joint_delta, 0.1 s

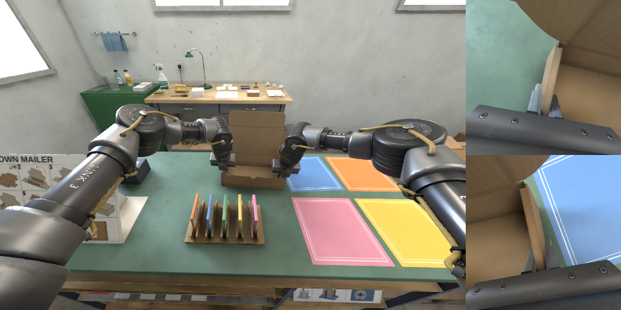R joints 97 14 -116 73 -59 -3 -30, 684 -163 21, 33 0 -94, 1 -100 1, 9. L joints 97 5 -119 66 -58 -1 -26, 695 107 29, 35 1 -94, 1 -100 0, 9. Torso joints 713. Base. Head 6 38. Camera 133 8 562, 78 8 -61, 10 -99 0

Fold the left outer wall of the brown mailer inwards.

R490498492503512476500491 L500502500498503502497492 B500500500
